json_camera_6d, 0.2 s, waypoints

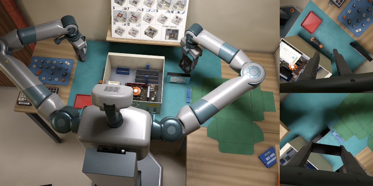R 277 -177 1519, 4 46 89, 55 73 -41, 79. L -334 -210 1495, 2 45 89, -68 -65 34, 42. Base. Camera 2401, -1 -45 -89
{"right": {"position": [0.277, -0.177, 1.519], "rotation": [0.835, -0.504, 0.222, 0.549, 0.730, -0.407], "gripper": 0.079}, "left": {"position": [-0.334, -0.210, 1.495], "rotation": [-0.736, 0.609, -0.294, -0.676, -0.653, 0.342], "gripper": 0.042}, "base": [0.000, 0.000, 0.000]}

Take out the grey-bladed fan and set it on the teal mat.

{"right": {"position": [0.333, -0.188, 1.570], "rotation": [0.899, -0.425, 0.107, 0.424, 0.780, -0.460], "gripper": 0.069}, "left": {"position": [-0.334, -0.210, 1.495], "rotation": [-0.736, 0.609, -0.295, -0.676, -0.652, 0.343], "gripper": 0.042}, "base": [0.000, 0.000, 0.000]}
